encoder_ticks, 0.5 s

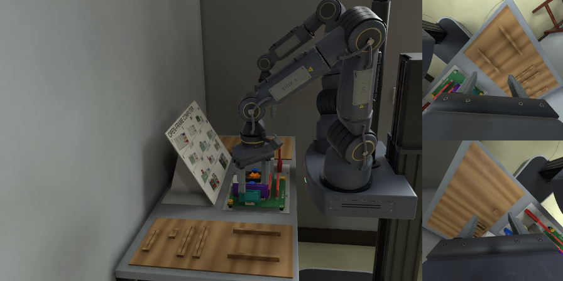R joints -41 5 -62 119 -18 53 -55, 328 -347 176, 0 0 -100, -70 72 0, 70. L joints 25 4 10 119 -25 55 -50, 335 331 175, 0 0 -100, 75 67 0, 70. Torso joints 499. Base. Camera 257 1326 679, 18 -92 -35, -98 -17 -5
1584,2103,1340,3400,1840,2648,1422,70,2335,2091,2162,3399,1768,2672,1483,70,499,0,0,2048

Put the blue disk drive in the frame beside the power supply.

1586,2099,1338,3397,1840,2652,1424,70,2335,2090,2162,3399,1767,2672,1484,70,499,0,0,2048
